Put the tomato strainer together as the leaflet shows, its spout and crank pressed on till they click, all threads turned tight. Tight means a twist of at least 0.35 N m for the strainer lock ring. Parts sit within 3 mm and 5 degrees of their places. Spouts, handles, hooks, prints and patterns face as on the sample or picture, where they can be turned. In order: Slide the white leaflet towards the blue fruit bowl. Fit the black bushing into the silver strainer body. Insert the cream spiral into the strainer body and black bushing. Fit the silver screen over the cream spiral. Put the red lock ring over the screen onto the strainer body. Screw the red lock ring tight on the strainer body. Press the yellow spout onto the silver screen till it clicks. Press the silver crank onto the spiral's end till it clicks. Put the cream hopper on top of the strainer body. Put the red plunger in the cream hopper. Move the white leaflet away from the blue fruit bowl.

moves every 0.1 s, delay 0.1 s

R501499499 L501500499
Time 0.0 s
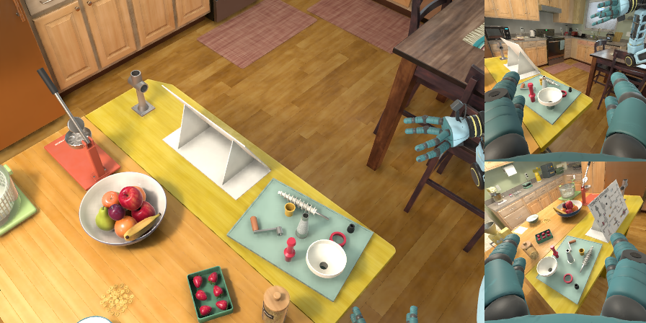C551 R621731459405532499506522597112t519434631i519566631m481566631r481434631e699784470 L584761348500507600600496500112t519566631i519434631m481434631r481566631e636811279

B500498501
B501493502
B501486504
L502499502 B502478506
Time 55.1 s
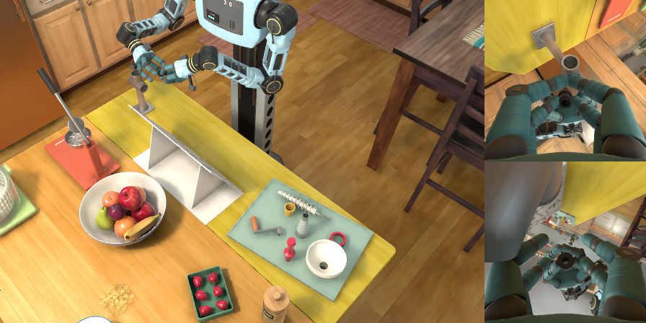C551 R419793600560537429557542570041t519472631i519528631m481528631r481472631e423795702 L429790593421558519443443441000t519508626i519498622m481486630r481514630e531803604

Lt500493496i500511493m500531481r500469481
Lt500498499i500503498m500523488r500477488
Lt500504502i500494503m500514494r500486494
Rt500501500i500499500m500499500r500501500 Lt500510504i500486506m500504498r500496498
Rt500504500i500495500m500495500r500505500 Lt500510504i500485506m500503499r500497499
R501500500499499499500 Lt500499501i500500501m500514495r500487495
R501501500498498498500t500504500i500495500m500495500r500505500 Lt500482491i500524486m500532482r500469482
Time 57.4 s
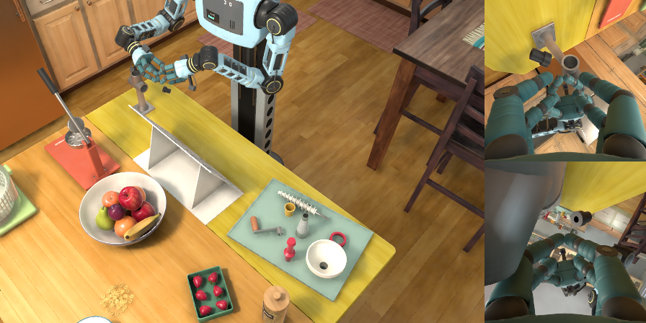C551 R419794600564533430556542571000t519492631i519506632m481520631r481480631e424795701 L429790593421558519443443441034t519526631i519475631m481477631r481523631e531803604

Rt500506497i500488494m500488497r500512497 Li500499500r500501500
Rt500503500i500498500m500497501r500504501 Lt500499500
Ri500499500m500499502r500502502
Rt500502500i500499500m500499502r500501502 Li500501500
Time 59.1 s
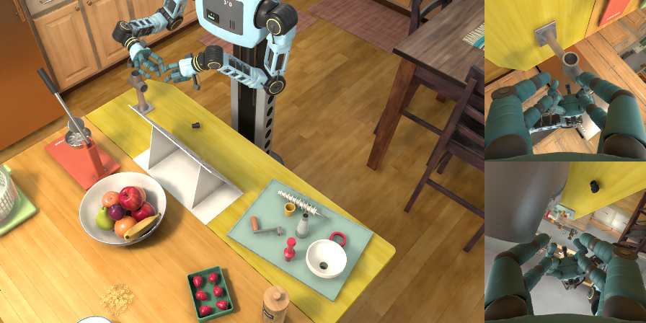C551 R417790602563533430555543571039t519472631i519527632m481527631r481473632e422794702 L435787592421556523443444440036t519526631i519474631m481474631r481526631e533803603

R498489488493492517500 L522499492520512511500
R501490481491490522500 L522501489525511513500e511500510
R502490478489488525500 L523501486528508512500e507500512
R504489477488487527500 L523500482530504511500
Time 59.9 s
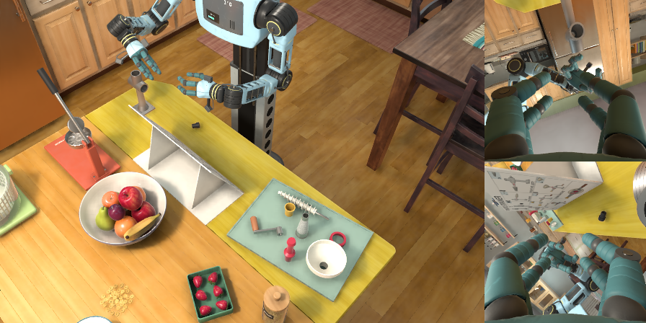C551 R417783590559551437507574567042t519471631i519529631m481529631r481471632e407791688 L449786582417512554445471422036t519526631i519474631m481474631r481526631e540803609

R522489477490482525500e485492465 L521503462530487502500
R525490479491481525500e489492464 L521504460529485500500
R528491481491481524500 L520506458528483498500
R530492484491480524500 L520507456527481497500
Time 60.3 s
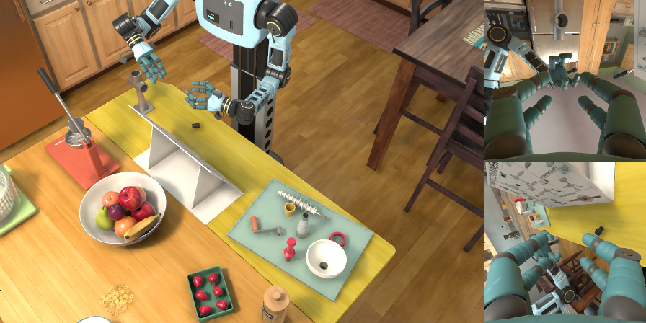C551 R425779581553564444464577553042t519471631i519529631m481529631r481471632e401788676 L457787567409490539460506409036t519526631i519474631m481474631r481526631e539803613

R532494486491479523500 L521509455526479495500
R532495490492478523500 L522511455525478494500
R533497493493477522500 L523512454524478493500e500500507
R533500496493477522500 L525514454523477492500e499500506
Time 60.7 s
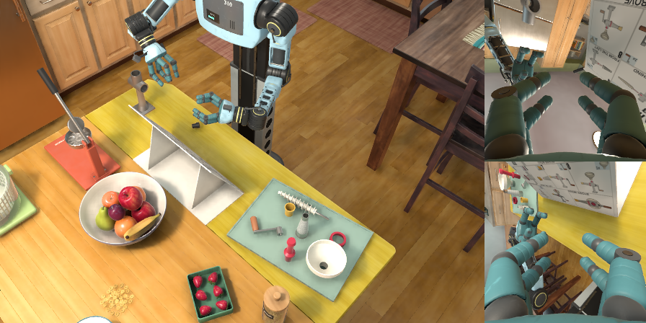C551 R436777576547573450432566532042t519471631i519529631m481529631r481471632e398784664 L464790550401488512484537408036t519526631i519474631m481474631r481527631e540802616

R533501497494476521500 L526516454523476491500
R530504499494476521500 L528517455522476490500
R527508502495475520500 L530517456521476490500
R521514504495475519500 L532517457521475489500
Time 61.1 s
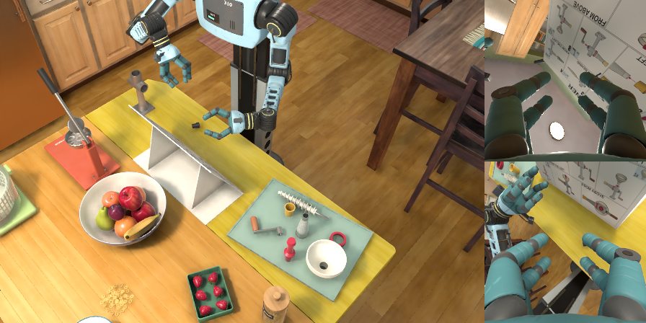C551 R446778575539582458411545505042t519471631i519529631m481529631r481471632e397779654 L473796532402500482514561422036t519526631i519474631m481474631r481527631e541802617

R517518507496474518500 L533517458521475488500e502500496
R513522509497473518500 L535518460521475488500e500501494
R511523509498473518500 L537518462520475488500e499501491
R510524507498472517500 L539518464520476487500e500502488
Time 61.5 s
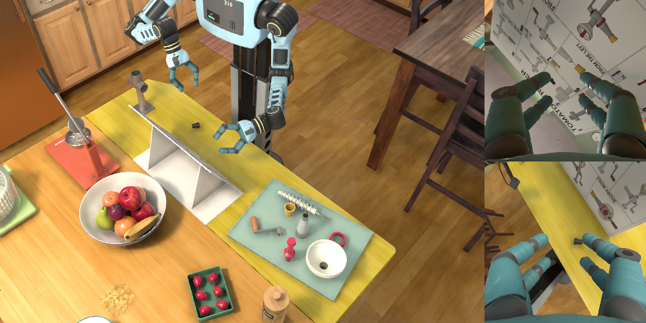C551 R452785577532588466407524473042t519471631i519529631m481529631r481471632e397776649 L485803516412521458543574448036t519526631i519474631m481474631r481527631e542802615

R509523506499472516500 L541516466520476487500e498502483
R509524505499471515500 L543515468521476487500
R509523503500471515500 L544515470521476487500
R508523501500471514500e506495487 L545514473521476487500
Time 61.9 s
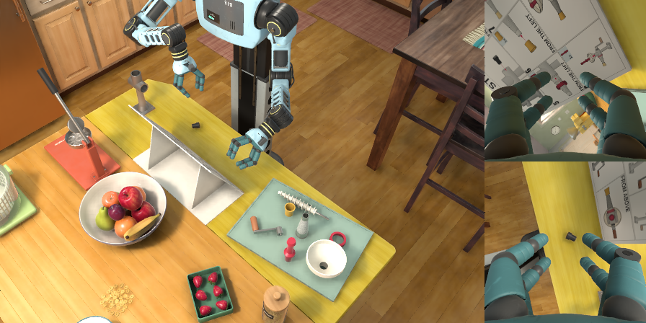C551 R455794578524594474419505442042t519471631i519529631m481529631r481471632e397774646 L500810504431546444564575482036t519526631i519474631m481474631r481527631e542803610

R508523500501471514500e508495485 L546512476522476487500
R508524499502470513500e508495484 L546510479522477488500
R508524498503470512500e509494483 L546508481523477488500e512495461
R508524497503470511500 L545506483524477489500e526491458
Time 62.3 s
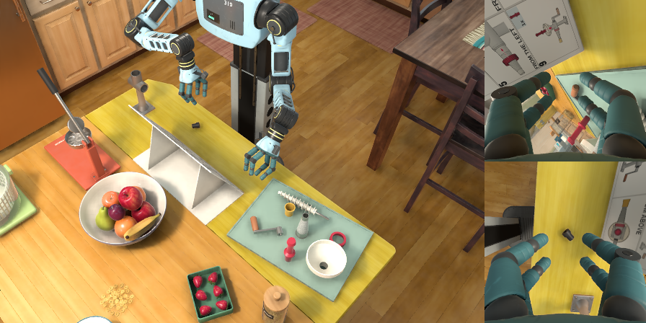C551 R458802578517597482441495419042t519471631i519529631m481529631r481471632e399772641 L514815496452567443573566516036t519526631i519474631m481474631r481527631e542803600

R508523497504470511500 L545504485525478490500e535485456
R508524497504470510500 L545502488525478492500e536481455
R508524497505470509500 L543499491525479494500e535476455
R507526497505473508500 L538499494524481495500e532474459
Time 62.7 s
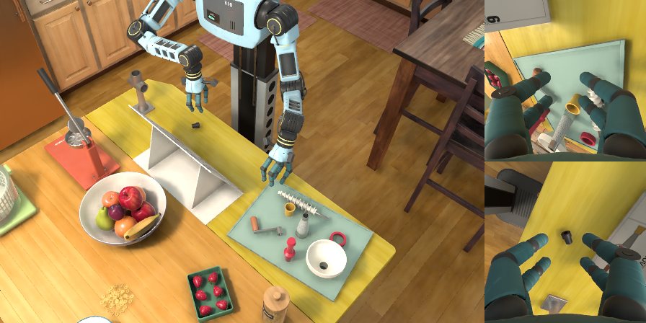C551 R461812577507600493480495402042t519471631i519529631m481529631r481471632e403770635 L532818490477588459569544557036t519526631i519474631m481474631r481527631e552798585

R505527498504477506500 L532502495522484497500e525474464
R503528499503483504500 L523508496517488498500e513481474
R502528500501490502500 L514513496511492499500
R501523501500495501500 L506514497506495499500
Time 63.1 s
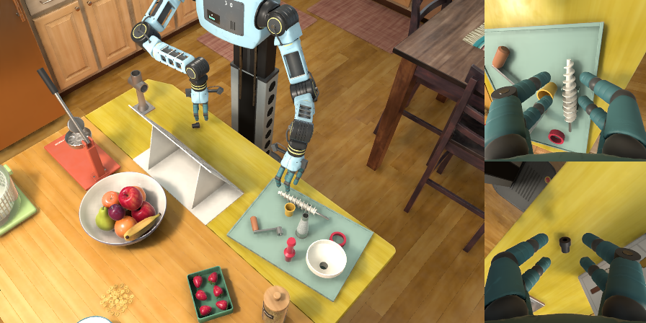C551 R463822575501600500507500400042t519471631i519529631m481529631r481471632e408769630 L543821488487597479558524578036t519526631i519474631m481474631r481527631e561790572

R500516502 L502512499
R500509502 L499507500
R500504502500500500500 L499503501
hold
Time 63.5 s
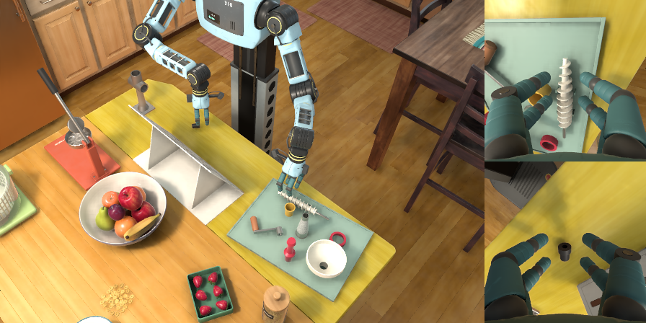C551 R463828575500600500510500400042t519471631i519529631m481529631r481471632e409771630 L544825487488598483556521580036t519526631i519474631m481474631r481527631e560789570

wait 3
L499499502
R498499502 L498498503
hold
hold
